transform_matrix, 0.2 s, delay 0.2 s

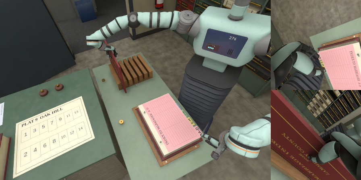R 311 -644 1065, 0 0 -100, -87 50 0, 11, tips 13 27 104, 18 50 106, 3 50 105. L 545 125 1109, -20 -76 -62, 18 -65 74, 30, tips 12 -18 104, 17 -60 105, 3 -60 105. Base. Camera 860 62 1736, -45 -43 -78, -60 80 -9
right matrix: -0.501 -0.865 0.003 0.311 -0.865 0.501 0.002 -0.644 -0.003 -0.002 -1.000 1.065; gripper: 0.011; thumb: 0.013 0.027 0.104; index: 0.018 0.050 0.106; middle: 0.003 0.050 0.105
left matrix: 0.963 0.180 -0.201 0.545 -0.037 -0.650 -0.759 0.125 -0.267 0.738 -0.619 1.109; gripper: 0.030; thumb: 0.012 -0.018 0.104; index: 0.017 -0.060 0.105; middle: 0.003 -0.060 0.105
base: 0.000 0.000 0.000

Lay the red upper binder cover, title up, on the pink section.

right gripper: 0.000; thumb: 0.015 0.049 0.095; index: 0.016 0.034 0.099; middle: 0.004 0.041 0.102
left middle: 0.004 -0.061 0.105
